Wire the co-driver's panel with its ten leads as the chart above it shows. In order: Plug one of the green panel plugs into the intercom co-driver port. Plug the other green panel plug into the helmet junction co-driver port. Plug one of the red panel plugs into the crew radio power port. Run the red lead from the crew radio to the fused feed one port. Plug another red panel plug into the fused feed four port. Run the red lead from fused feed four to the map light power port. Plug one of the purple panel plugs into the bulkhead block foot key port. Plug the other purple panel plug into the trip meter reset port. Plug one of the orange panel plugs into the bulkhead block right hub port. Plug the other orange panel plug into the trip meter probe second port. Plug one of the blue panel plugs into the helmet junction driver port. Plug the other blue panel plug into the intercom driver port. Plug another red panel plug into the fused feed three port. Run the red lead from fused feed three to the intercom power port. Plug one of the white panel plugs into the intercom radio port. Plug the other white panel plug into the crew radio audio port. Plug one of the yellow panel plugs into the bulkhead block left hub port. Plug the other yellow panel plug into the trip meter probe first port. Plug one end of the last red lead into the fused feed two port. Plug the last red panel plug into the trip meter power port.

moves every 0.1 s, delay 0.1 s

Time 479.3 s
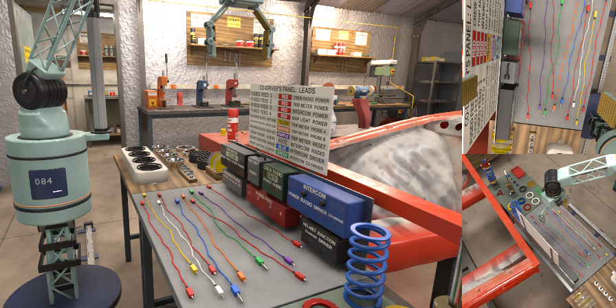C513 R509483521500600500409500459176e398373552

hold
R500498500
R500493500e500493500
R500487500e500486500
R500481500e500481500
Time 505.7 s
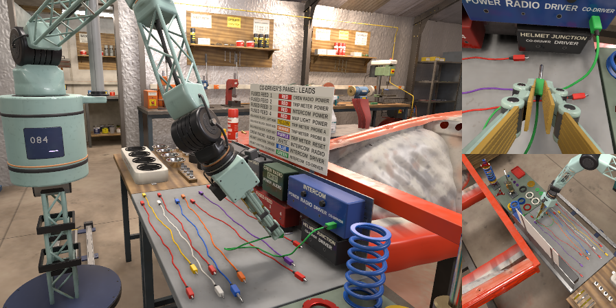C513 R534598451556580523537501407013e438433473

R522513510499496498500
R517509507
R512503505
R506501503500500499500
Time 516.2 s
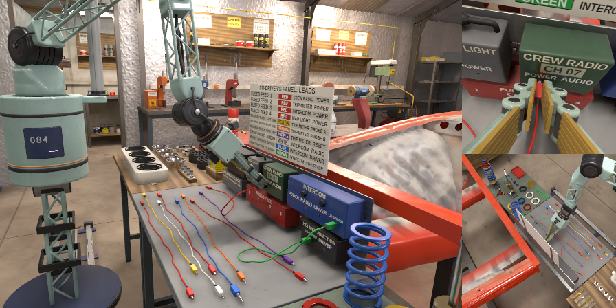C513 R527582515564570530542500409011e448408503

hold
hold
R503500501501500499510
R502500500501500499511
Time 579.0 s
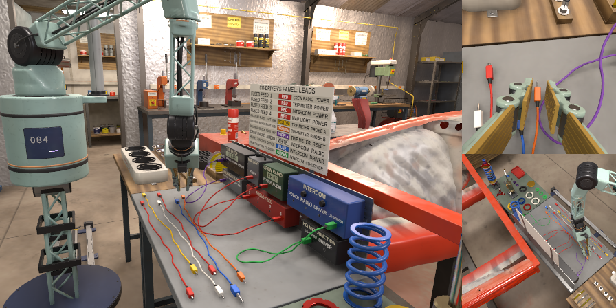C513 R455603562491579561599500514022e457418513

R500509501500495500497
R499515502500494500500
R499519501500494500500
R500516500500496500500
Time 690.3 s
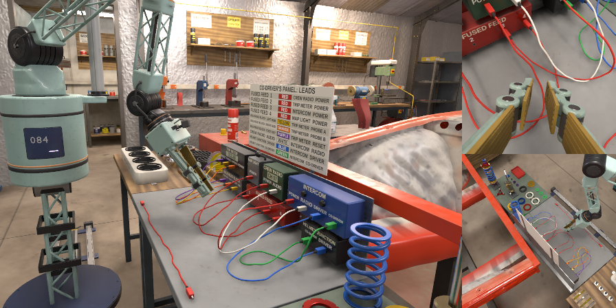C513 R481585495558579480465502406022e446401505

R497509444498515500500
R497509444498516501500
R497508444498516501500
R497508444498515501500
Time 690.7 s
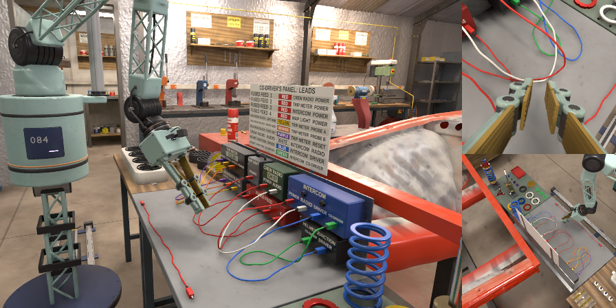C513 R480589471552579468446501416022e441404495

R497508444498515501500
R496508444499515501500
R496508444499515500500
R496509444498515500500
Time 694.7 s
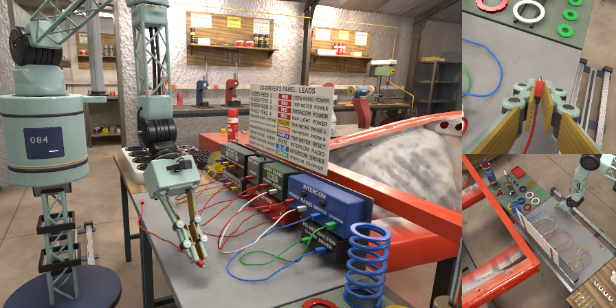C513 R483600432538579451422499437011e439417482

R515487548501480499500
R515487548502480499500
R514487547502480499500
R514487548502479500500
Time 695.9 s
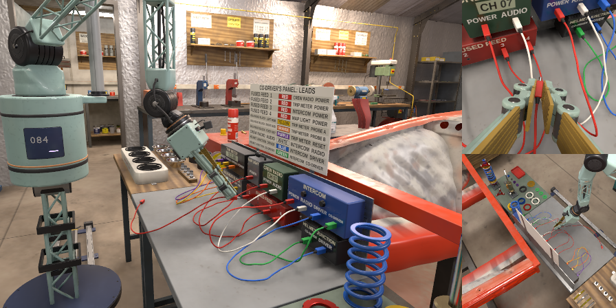C513 R503582497561579498499498400011e442397504

R514487547502479500500
R515491545502480499500
R515496540502482499500
R515507532502485500500
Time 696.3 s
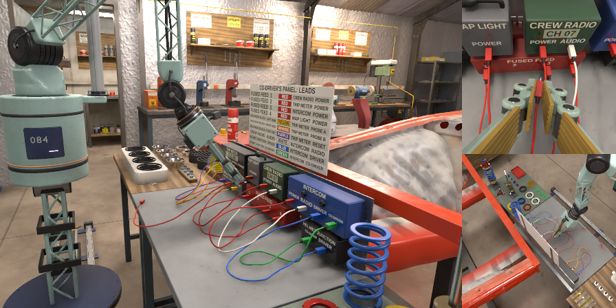C513 R509578517559579515526498404011e444394511

R514518524502488500500
R512529515502491499500
R508537508501494499500
R506538504501497499500
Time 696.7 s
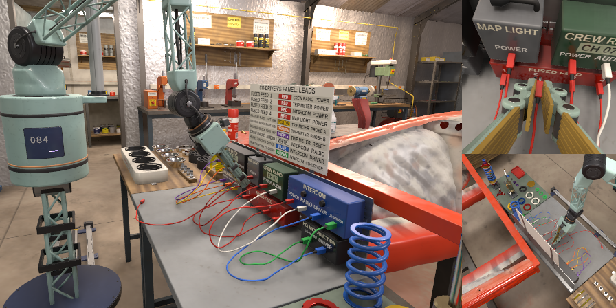C513 R514589524556580524540500408011e450405511

R505536503500498499500
R506529504
R506522504
R505513504
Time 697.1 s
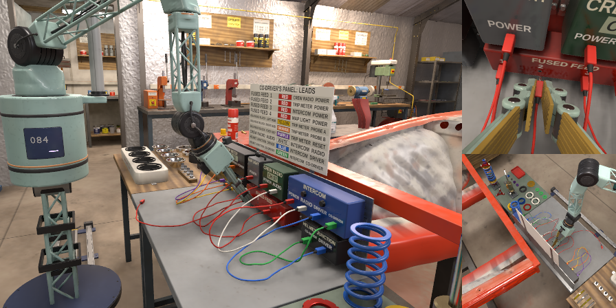C513 R516601526556579526542500409011e456418510

R504507503
hold
hold
R500500500
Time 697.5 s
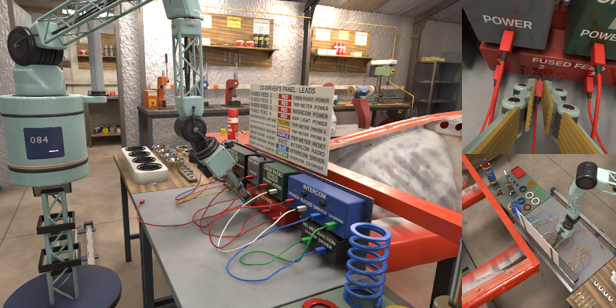C513 R517603527556579525541500409011e457419511

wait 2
R502500501
R503500501
R505500502
R507500503
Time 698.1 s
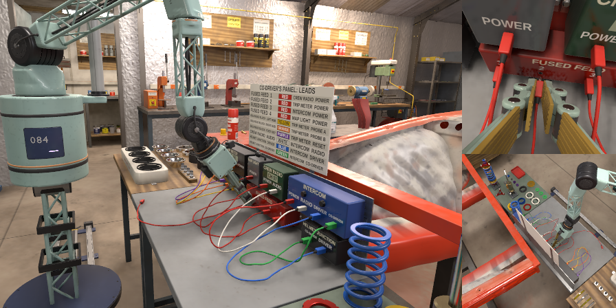C513 R518603527556579525541500409011e457419512

R509500505
R510500505
R510500504
R510500503
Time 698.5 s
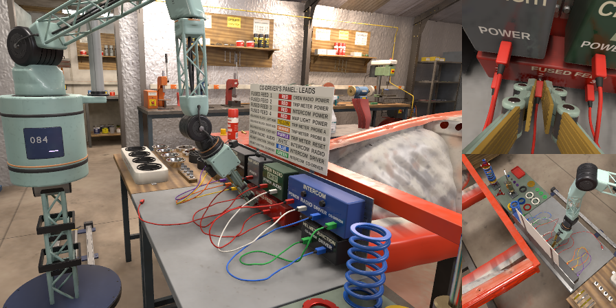C513 R521603529555580525541500409011e458419514

R508501503
hold
hold
R504500501501499499510
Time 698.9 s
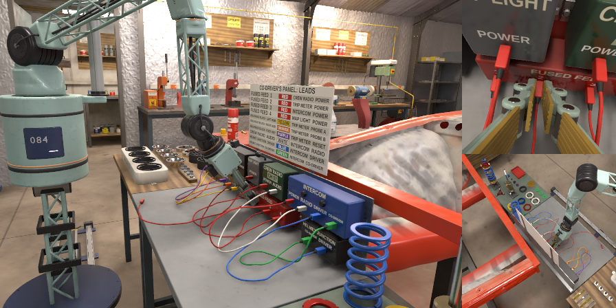C513 R522603529555580525541500409011e458419515

R502500500501499499511
hold
hold
hold
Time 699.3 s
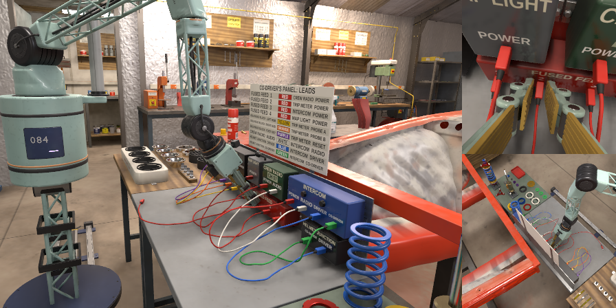C513 R522603529555579526542500409022e458419515

R500500499
R498497498
R495492497
R489483495
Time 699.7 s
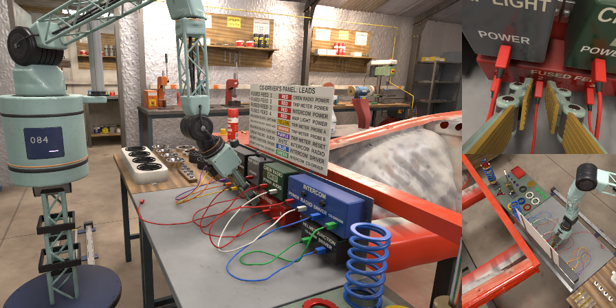C513 R521602529555579526542500409022e458418514

R483476492500499500500
R476467489500497500500
R471462488500495500500
R467462489501493501500
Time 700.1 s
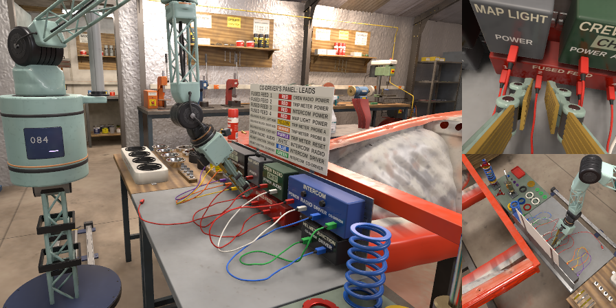C513 R511588524555579527545499411022e449404509

R463466491501492501500
R458474496501489501500
R452481501502486501500
R449490506502484501500
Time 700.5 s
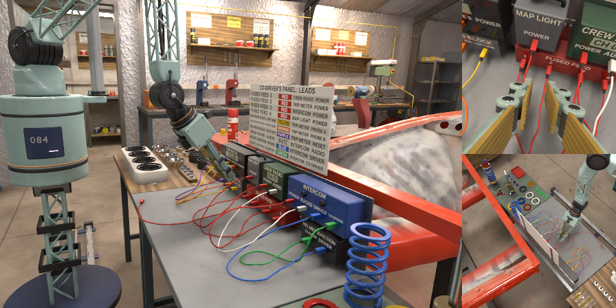C513 R493576522551579534557498418022e438392501

R446496511502482501500
R445499516502481501500
R444501518501482502500
R444501519501482502500
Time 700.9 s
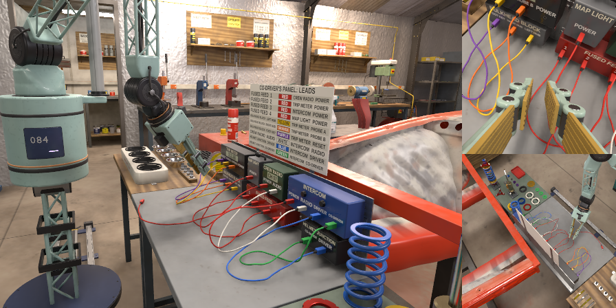C513 R470575528541579545575498434022e431390493

R445501519502482502500
R445501518502481502500
R445503519501481502500
R448508518501482502500
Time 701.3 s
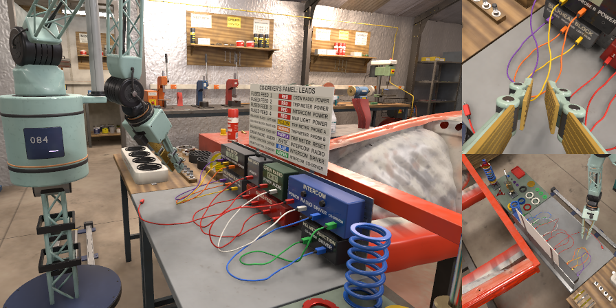C513 R449575534531579553588498453022e427390488

R451515517501482502500
R455525514501481503500
R459533513501481503500
R465539512501482502500
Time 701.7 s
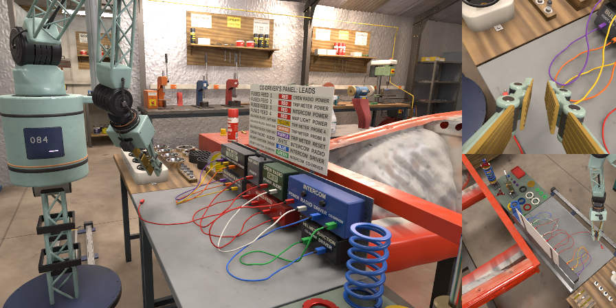C513 R429582541516579559597498476022e427397482

R470540511500483502500
R478536510499486502500
R486530509499489502500
R492520507499493501500
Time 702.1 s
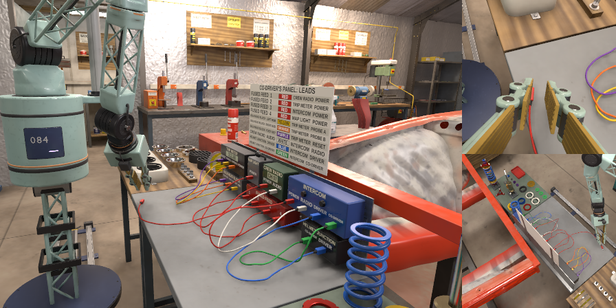C513 R418598546502578563600499498022e434415477

R497512504498496501500
R499505502
hold
hold
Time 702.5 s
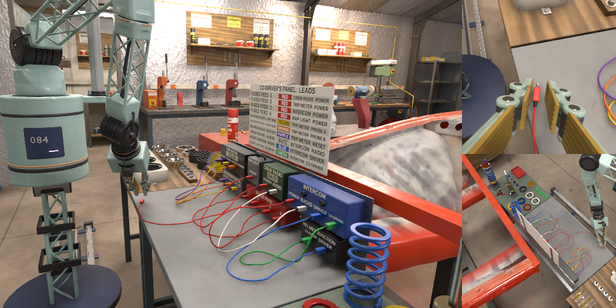C513 R417603547498579562600500503022e438421479

hold
R500504500
R499509500
R499515500
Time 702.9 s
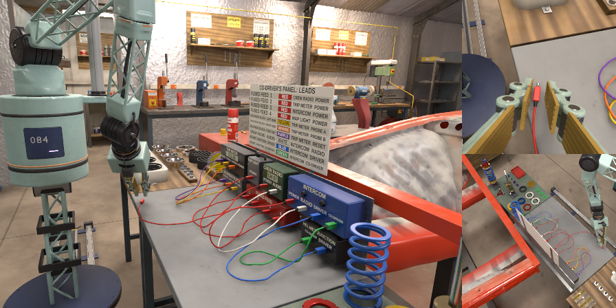C513 R416604547498579561600500503022e439421480

R500518500
R499516501
R499511500
R500505499
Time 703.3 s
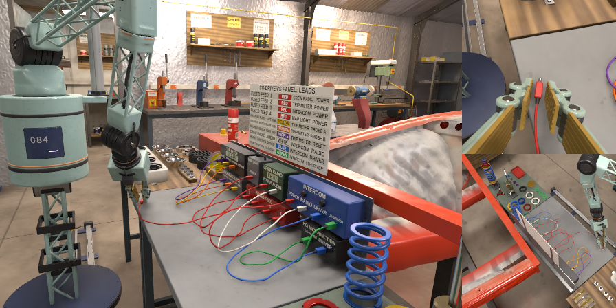C513 R416611548498579562600501503022e441429478

hold
hold
R500500500500500500478
hold
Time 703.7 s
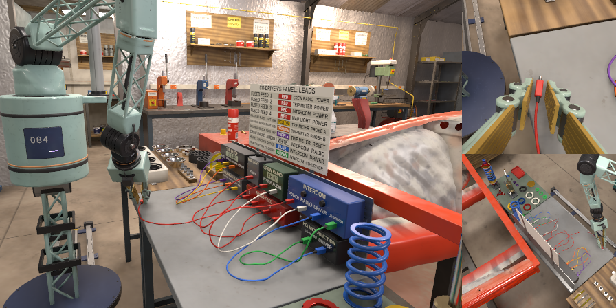C513 R416612548498579561600500503022e441430478

hold
hold
hold
hold
R500497500500501500500
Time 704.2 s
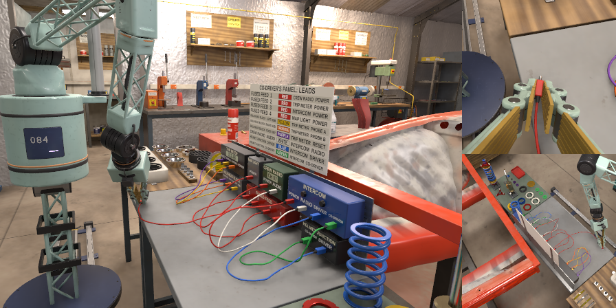C513 R416612547498579562600500503011e441431478

R501493500
R504487501500503500500
R509483501500505500500
R518479501500508500500
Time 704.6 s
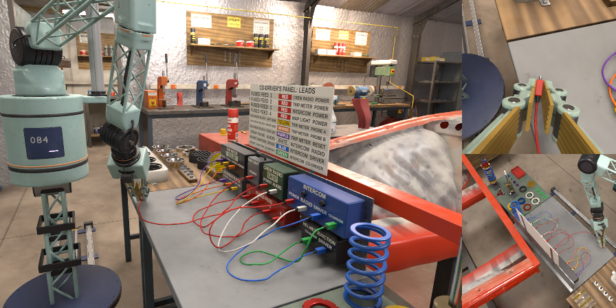C513 R417608548500579561600500499011e440427478

R527477502501512500500
R536478503501515499500
R541479503501517499500
R545479503501519498500
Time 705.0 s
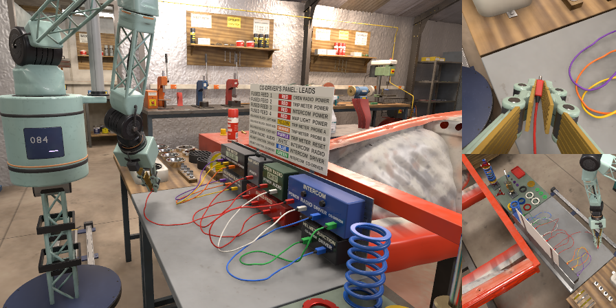C513 R432597549512580559598502478011e440414486

R546479502501519498500
R545479502501519498500
R545479502501519498500
R545478503500519498500
